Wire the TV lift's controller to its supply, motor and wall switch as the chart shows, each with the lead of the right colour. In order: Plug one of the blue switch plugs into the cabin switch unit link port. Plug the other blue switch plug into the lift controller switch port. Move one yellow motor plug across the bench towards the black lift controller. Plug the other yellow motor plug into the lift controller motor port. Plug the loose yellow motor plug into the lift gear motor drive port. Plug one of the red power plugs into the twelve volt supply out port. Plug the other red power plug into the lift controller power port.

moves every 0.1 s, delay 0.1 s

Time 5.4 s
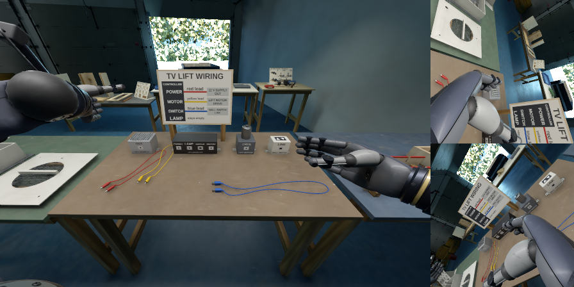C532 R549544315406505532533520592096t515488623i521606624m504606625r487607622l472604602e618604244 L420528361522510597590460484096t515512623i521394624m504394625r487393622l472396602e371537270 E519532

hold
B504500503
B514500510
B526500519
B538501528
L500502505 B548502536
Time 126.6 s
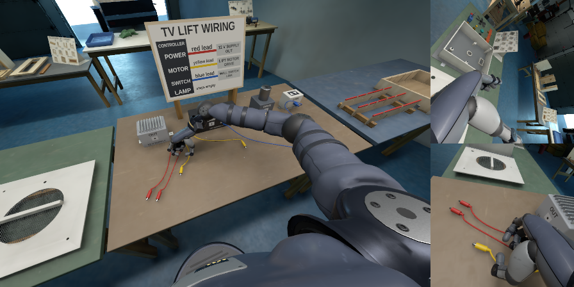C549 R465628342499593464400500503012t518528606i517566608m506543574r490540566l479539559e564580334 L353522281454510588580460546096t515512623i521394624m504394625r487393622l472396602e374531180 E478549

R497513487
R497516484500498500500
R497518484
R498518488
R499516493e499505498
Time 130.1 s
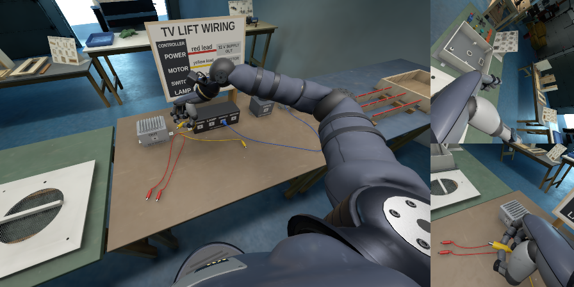C549 R471586346478590462419505558001t518534606i519557608m507544565r490542558l478541553e579559334 L354522281454510588580460546096t515512623i521394624m504394625r487393622l472396602e374531180 E478549

R511469511498517499500i500497499m500499501r500500501l501499501
R514482511497518500500t500501499m500499502r500499502l501499502
R517496511497518500500m500499503
R519507511497517499500
R520513511497518499500
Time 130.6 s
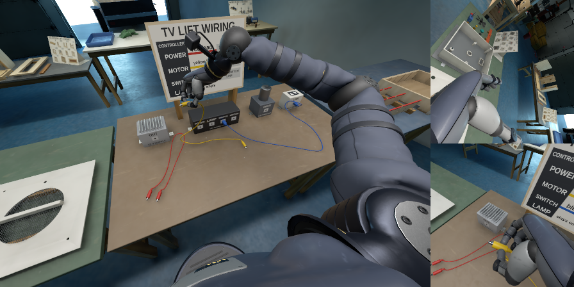C549 R478572353466588467443509582001t518534606i518557608m507544567r490541560l479540554e585551332 L353522281454510588580460546096t515512623i521394624m504394625r487393622l472396602e374531180 E478549

R520514510497518499500
R520514510497518499500r500500501l500500501
R519514511498518499500m500500501
R519514510498518499500i501497498
R520515510497518499500
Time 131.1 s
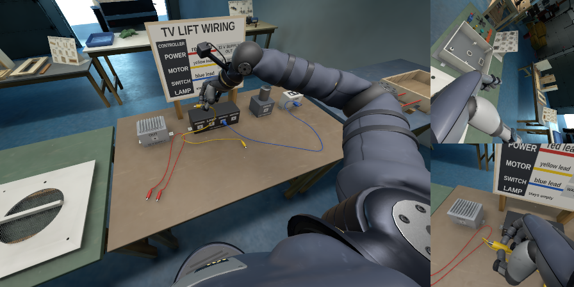C549 R489580359457587476475514596001t518534606i518557608m507543568r490541561l478540555e593553328 L353522281454510588580460546096t515512623i521394624m504394625r487393622l472396602e374531180 E478549

R520516511497518499500t500501500e510501494
R519517511497518499500e508500495
R519517510498518499500
R519518510498518499500t500502499
R519519510497518499500
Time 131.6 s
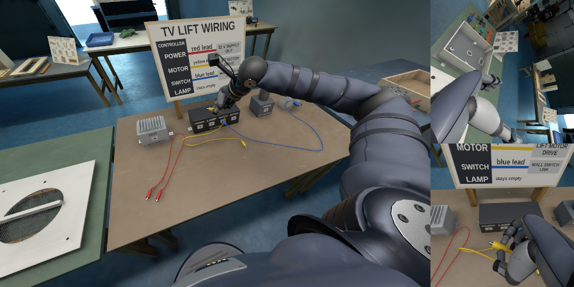C549 R499589366451586487509519598002t518533607i519557608m507543569r490541561l478540555e598554325 L353521281454510588579460546096t515512623i521394624m504394625r487393622l472396602e374531180 E478549

R519520510497518499500
R519521510497518499500
R519521510497518499500
R519522511498518499500
R519523511498518499500
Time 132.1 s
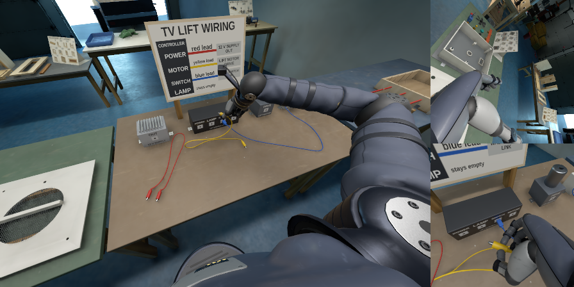C549 R510600372450587500542525587002t518533607i519557608m507543569r490541561l478540555e600557323 L353521281454510588580460546096t515512623i521394624m504394625r487393622l472396602e374531180 E478549

R519524510497518499500
R519524510497518499500
R518525510497518499500e496506502
R518526510497518499500e497504502
R518525510498518499500
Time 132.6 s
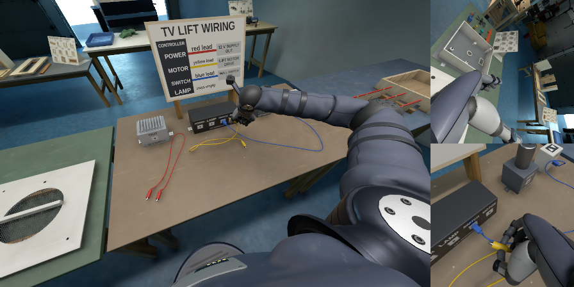C549 R521614378454588512570528566002t518533607i519557608m507543569r490541561l478540555e599561323 L353521281454510588580460546096t515512623i521394624m504394625r487393622l472396602e374531180 E478549

R518526510498518499500
R517525510497517499500
R516523509497516500500
R512517507498512500500
R508511504499507499500
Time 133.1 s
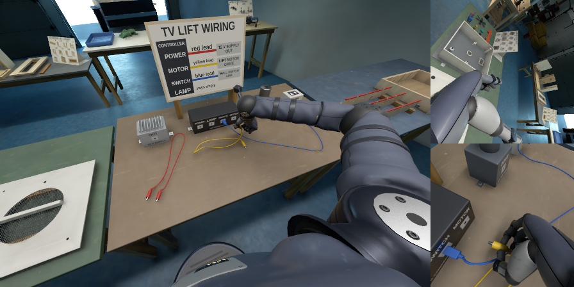C549 R530628384460589522588530538002t518533607i519557608m507543569r490541561l478540555e596566325 L354521281454510588580460546096t515512623i521394624m504394625r487393622l472396602e374531180 E478549

R503505502500504499500
R501501500
hold
hold
R498501505
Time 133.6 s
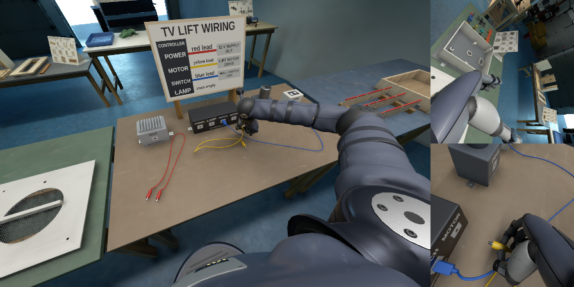C549 R533631385463590524590529531002t518533607i519557608m507543569r490541561l478540555e595567325 L353521281454510588579460546096t515512623i521394624m504394625r487393622l472396602e374531180 E478549

R496502511
R493503517500499500500
R492504521
R492504522500499500500
R493502520e485499508
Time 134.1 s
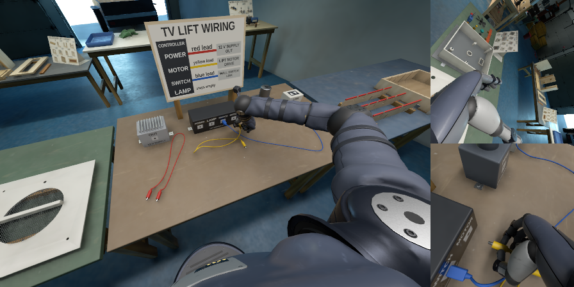C549 R530632392462590524590529532002t518533607i519557608m507543569r490541561l478540555e590568328 L354521281454511588579460546096t515512623i521394624m504394625r487393622l472396602e374531180 E478549

R495501514
R497500509501500500500
R498500505
R498499505t500503498
R499499505t501507496i501493496m500500499
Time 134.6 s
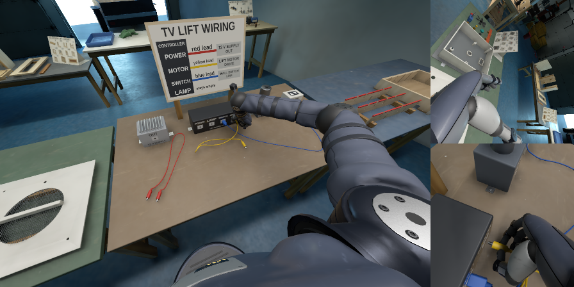C549 R527633400462589523590529533002t518533607i519557608m507543569r490541561l478540555e585569331 L353522281454510588579460546096t515512623i521394624m504394625r487393622l472396602e374531180 E478549

R498500504t502511494i502489494m500501498r500500498l500500499
R497500504t501512494m500500497r500501497l500501498
R496499505i502488494m500500497
R494498507t502514493i502486492m500500497r500501498l501501498
R493498508t503516491i503484490m500501498r500501498
